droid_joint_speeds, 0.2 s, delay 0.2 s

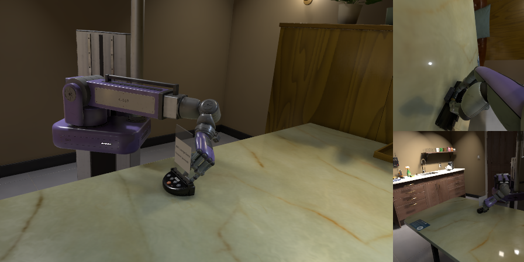R joints -72 90 34 -49 -83 26, 356 451 31, 32 -56 -77, 83 56 -7, 7, tips 15 28 122, 15 67 123, 6 33 75, -8 30 69, -17 31 61. Torso joints 452. Camera 1174 510 443, -95 -6 -31, -8 99 7

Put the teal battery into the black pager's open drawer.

[0.00, -0.03, 0.000, 0.00, 0.02, 0.02, 1.00, 0.000, 0.000, 0.000, 0.000, 0.000, 0.000, 0.000, 0.000, 0.000, 0.000, 0.000, 0.000, 0.000, 0.000, 0.000, 0.000]
